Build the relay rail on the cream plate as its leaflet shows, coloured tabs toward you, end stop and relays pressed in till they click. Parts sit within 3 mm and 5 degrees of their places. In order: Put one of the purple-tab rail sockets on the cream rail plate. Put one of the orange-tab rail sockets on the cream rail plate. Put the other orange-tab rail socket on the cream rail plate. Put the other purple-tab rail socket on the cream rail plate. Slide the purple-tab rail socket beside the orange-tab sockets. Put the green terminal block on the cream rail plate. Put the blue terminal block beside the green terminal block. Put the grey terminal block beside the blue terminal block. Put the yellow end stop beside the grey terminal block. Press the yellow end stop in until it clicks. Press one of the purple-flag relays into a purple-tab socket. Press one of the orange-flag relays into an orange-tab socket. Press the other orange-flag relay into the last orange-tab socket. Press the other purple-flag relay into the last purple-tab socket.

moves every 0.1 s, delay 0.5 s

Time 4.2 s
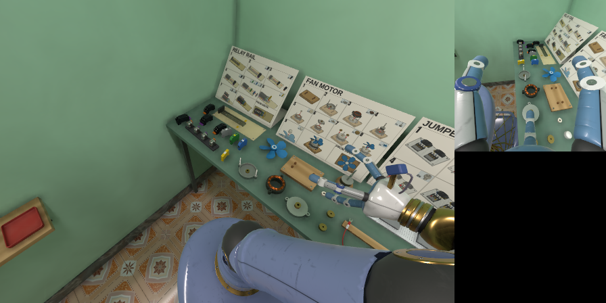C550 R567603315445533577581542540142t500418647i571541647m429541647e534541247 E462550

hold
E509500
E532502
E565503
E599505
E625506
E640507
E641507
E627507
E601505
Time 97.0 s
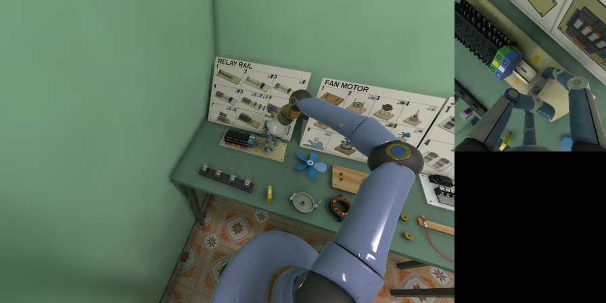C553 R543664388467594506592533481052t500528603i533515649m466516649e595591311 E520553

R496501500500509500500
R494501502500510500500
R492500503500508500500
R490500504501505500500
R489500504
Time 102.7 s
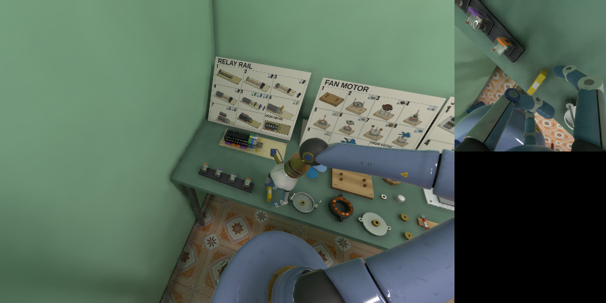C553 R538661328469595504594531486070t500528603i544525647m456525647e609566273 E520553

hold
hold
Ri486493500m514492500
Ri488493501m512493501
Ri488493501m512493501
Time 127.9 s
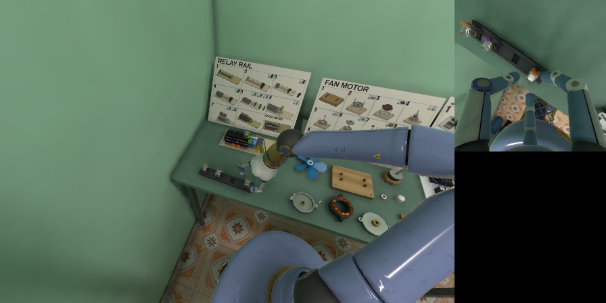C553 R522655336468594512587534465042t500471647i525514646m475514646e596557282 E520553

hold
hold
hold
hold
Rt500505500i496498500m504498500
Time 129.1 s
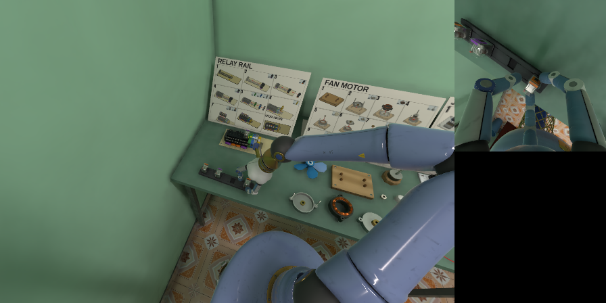C553 R519662337468594512587534465035t500475647i522513646m478513647e593559288 E520553

Rt500505500
Rt500505500
Rt500505498i491496497m508495497
Rt500515491i478488488m523487488
Rt500523483i467482477m533480476
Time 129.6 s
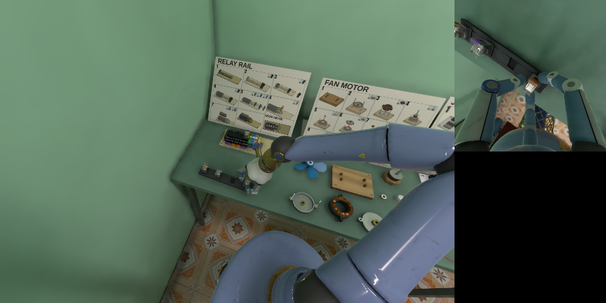C553 R519662337468594512587534465028t500483647i521512647m479512647e593559288 E520553

Rt500524483i466481474m535480473
Rt500522485i466482475
Rt500521486
Rm534481475
hold
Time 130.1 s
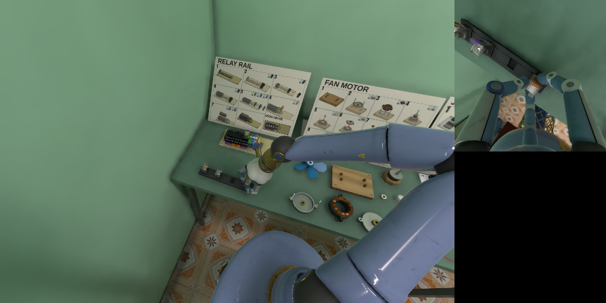C553 R519662337468594512587534465020t500489645i519510646m481511646e593559288 E520553

hold
R499494500
R499487500
R500475502500499500500m535482474
R499465506
R498462522500500498500
R495466539500499497500t500520487i466483475
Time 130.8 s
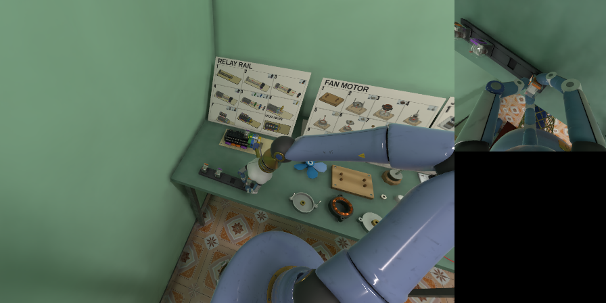C553 R519662337468594512587534465018t500491644i519510645m481510646e593559288 E520553

R493478554500499496500
R493491561500499495500
R492498565500499494500
R492500565501499494500
R493501563501500494500i465484475
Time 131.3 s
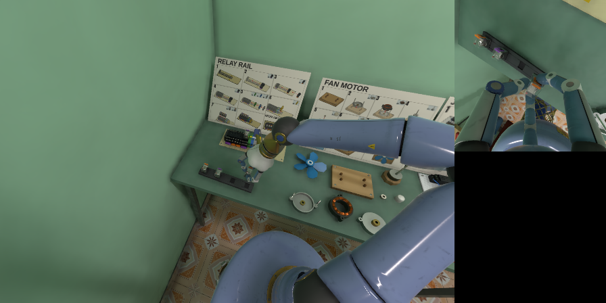C553 R519646343470595513588532466018t500491644i519510645m482511646e594557284 E520553

R494501559502500494500
R494505552502500495500
R495510542502500496500
R497516527502500497500
R499520514502500498500
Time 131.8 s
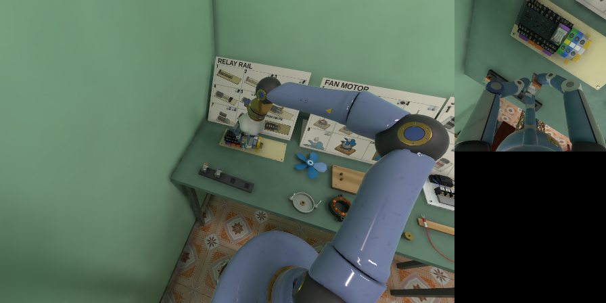C553 R516642375478597510591524467018t500491644i519510645m481511646e582566305 E520553

R500517505
R500511502t500519488i465484475m536483473
R500506500
hold
hold
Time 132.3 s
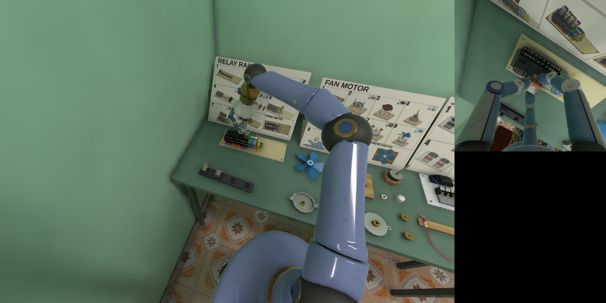C553 R514647396485598511593518468018t500491644i519510645m481510646e565579320 E520553

hold
hold
R501500499i464485475
R503501499
R505503499
R505504499
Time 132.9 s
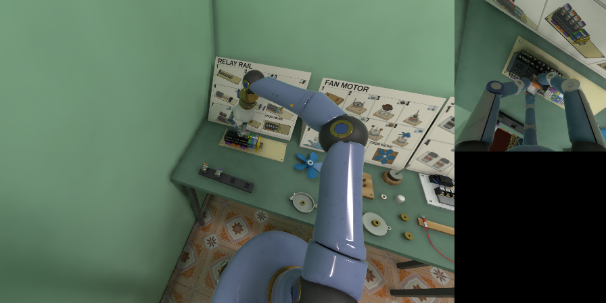C553 R514652397486598512593517468018t500491644i519510645m481511646e565581322 E520553

R504503499t499518489i464485474m537483472
R502502499
R501502500
hold
R500501500
R500501499
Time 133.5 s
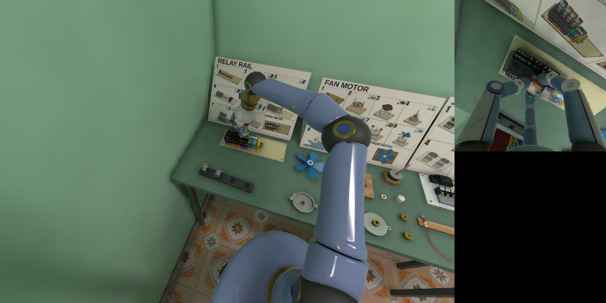C553 R516653397486598512593517468018t500491644i519510645m481511646e566581321 E520553

R500501499
R500500500
hold
Rt499517490m537483471
hold
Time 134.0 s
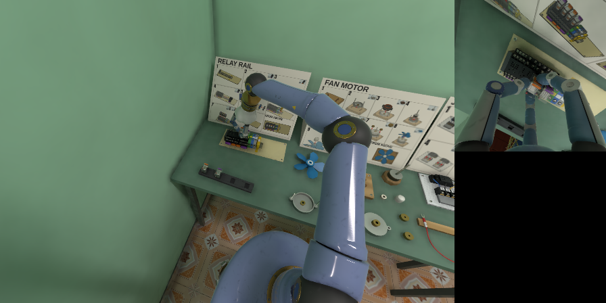C553 R516654397486598512593517468018t500491644i519510645m482511646e567582321 E520553

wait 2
R499500500
R499501500
R498501500
R497501500
R497502498
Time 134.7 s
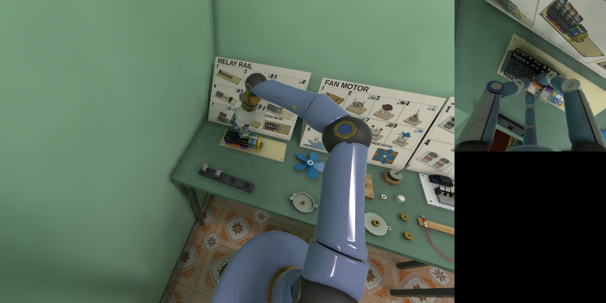C553 R516654397486598512593517468018t500491644i519510645m482511645e567582321 E520553

R499501495
R499501494499500501500t499516490i463486473m538483470
R499501494498500501500
R500502495496500502500
R500502496494500502500
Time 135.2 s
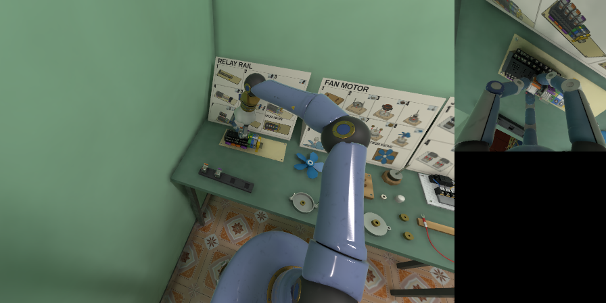C553 R515654397486598512593517468018t500491644i519510645m482511645e566582321 E520553

R500504498494500502500
R499506499
R500508500
R500510501t500516491i462488474m537482470
R500512501m536483472
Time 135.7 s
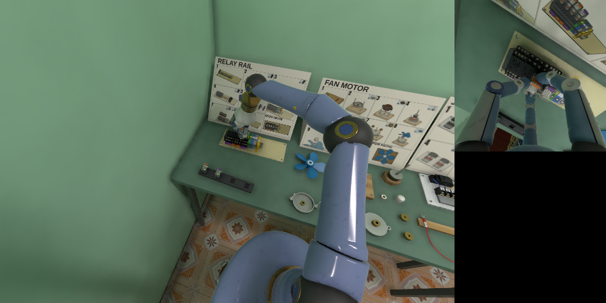C553 R516654396484598510593518467019t500490644i520509645m483510645e567582321 E520553

R500512501m535484473
R500511501t500523485i466483477m532482477
hold
hold
R500508501t500512494i481491491m518490491
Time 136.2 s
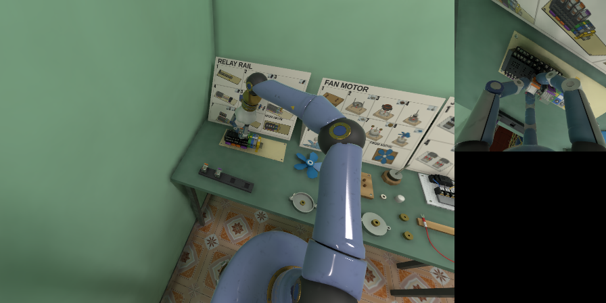C553 R516655397483598507593518467018t500490644i519509645m482510645e566585323 E520553

R500506501t500499500i499500500m501500500
R500505501t500499500i501500500m500501500
R500503500t500499500i501501500m499500500
R500500500t500498500i501501500m500501500
R501498500t500497500i501502500m499501500
R500497500t500487501i507506500m493505500
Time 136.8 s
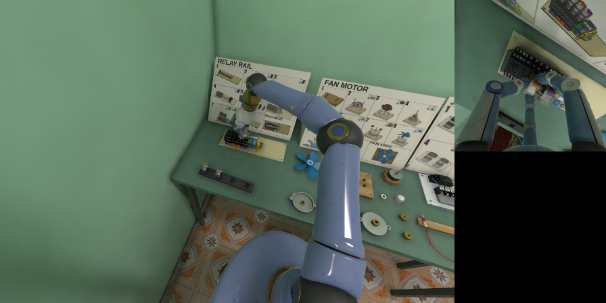C553 R516656397483598506593518467018t500490644i519509645m482510645e565586324 E520553

R500496500t500486502i507506501m492506501
R500492500t500489502i505504501m494505501
R500487499t500494501i501502501m499501501
R496477495i498500500m502499500
R491471487500500501500i497499500m503498500
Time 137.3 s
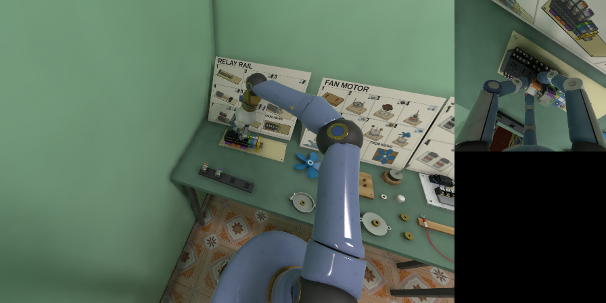C553 R516656397483598506593518467025t500487644i522510645m479511646e566586323 E520553

R479479472501500503500m502499500
R468492457502500505500
R462499449502501505500
R461500447501501505500
R461500448501501506500
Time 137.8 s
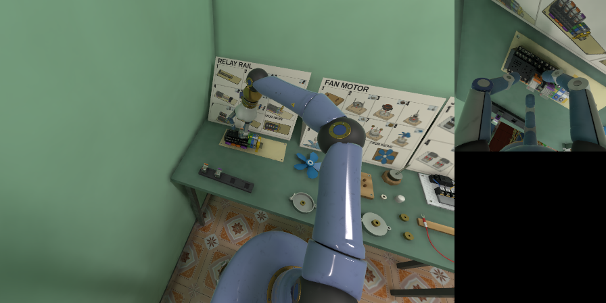C553 R515650396483598506593518467045t500472646i527515646m473516647e565583322 E520553

R464500451501500506500
R468501456500500505500
R473503463500500504500
R480509474500500503500
R488515485500500502500
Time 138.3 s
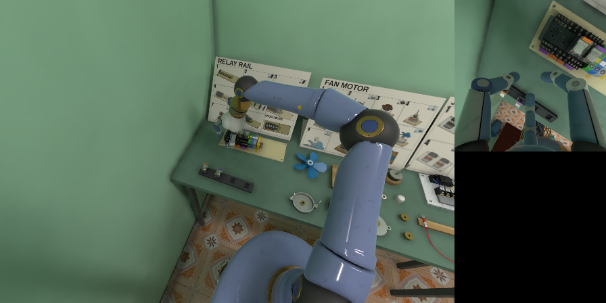C553 R499645376476597510591526467042t500471646i525514646m475515647e570570314 E520553

R494515493
R498510497
R501505499
hold
R500500501
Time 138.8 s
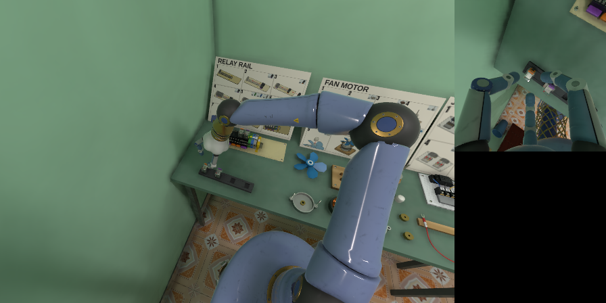C553 R483647355469594512588533467042t500471646i525514646m475515647e568562308 E520553

hold
R500500500
hold
hold
hold
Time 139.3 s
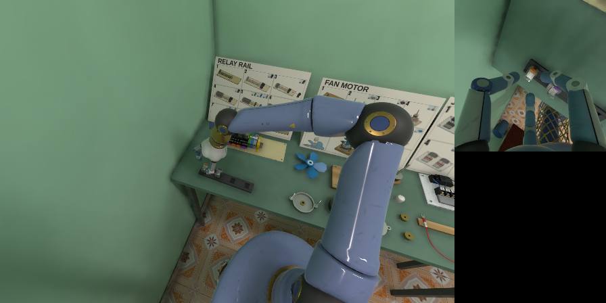C553 R481652353468594512588534467042t500471646i525514646m475515647e567563309 E520553

R499504500
R497508501500501500500
R495514502
R494518502
R494518501
R495514501
R497509501
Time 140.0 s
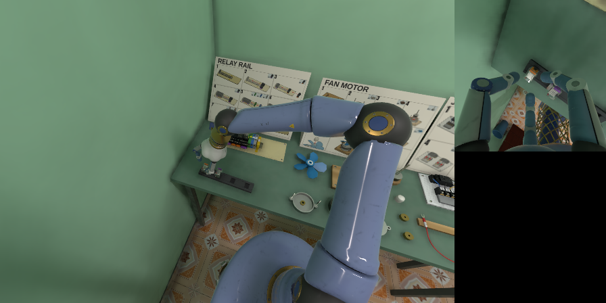C553 R481653353468594512588534467042t500471646i525514646m475515647e567563310 E520553

R497506501
hold
R500501500
hold
hold
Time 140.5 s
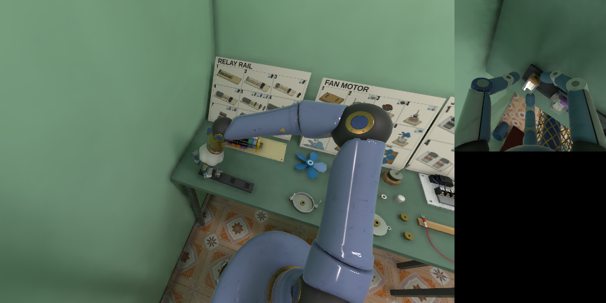C553 R478661354468594512588534466042t500471646i525514646m475515647e563567313 E520553

hold
Rt500504500i497498500m504498500
hold
Rt500504500i497498500m504498500
Rt500504500i497498500m504497500
Rt500504500i497498500m504497500
Rt500504500i497498500m502499500
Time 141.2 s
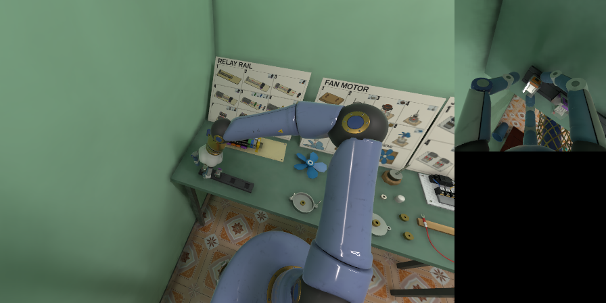C553 R478662354468594512588534466042t500471646i525514646m475515647e562567314 E520553

Rt500504500i501501500m500501499
Rt500504500
Rt500504500
Rt500504500i500501500
Rt500504500m499500500
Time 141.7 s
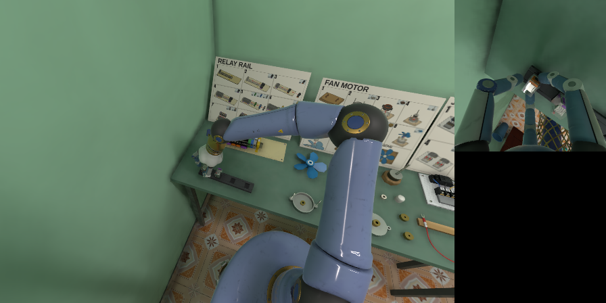C553 R478662354468594512588534466030t500478646i521511646m479511647e562567314 E520553

Rt500504500
Rt500504500
Rt500505500
Rt500504498i494497498m506497498
Rt500514491i480489490m520489490
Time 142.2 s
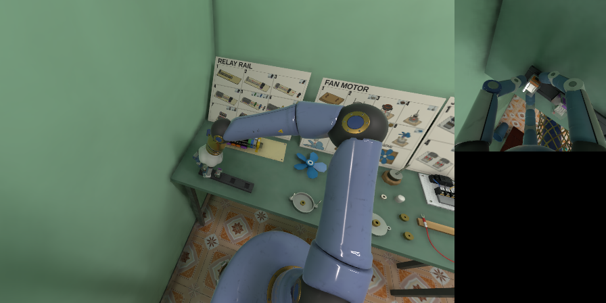C553 R478662354468594512588534466027t500485646i522512646m479512646e562567314 E520553

Rt500522484i469482480m531483480
Rt500523483i467481476m532482476
Rt500521485m532482477
Rt500520486i468482477
hold
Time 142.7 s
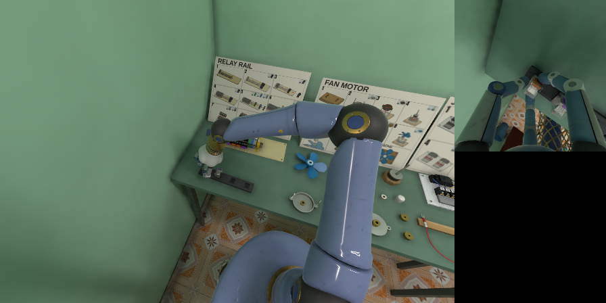C553 R478662354468594512588534466022t500490646i521512646m480511646e562567314 E520553

Rm531483478
hold
R500497500
R500492500
R500483500
R501472501
R506464509500500499500
R514462522500500498500
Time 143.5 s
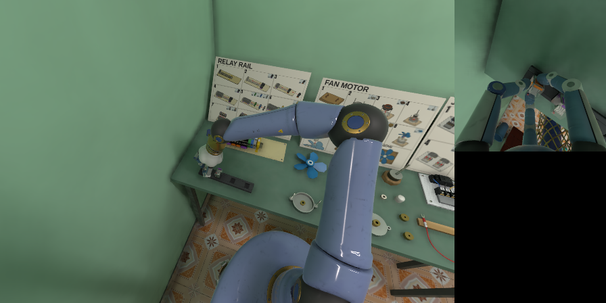C553 R478662354468594512588534466017t500493643i519510645m482510645e562567314 E520553

R523470535500499496500t500519487m532483477
R529484544500499495500
R532496550500499494500
R534500552500499494500
R533500550500498494500t500519488i467483476m532484477
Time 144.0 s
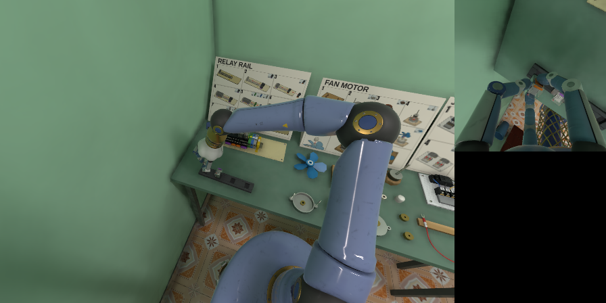C553 R479651356469594512588534466017t500493643i519510645m482510645e564564311 E520553

R531501547501498494500
R527504542501499494500
R523509535501500495500
R516515525501500497500
R509520514501500498500
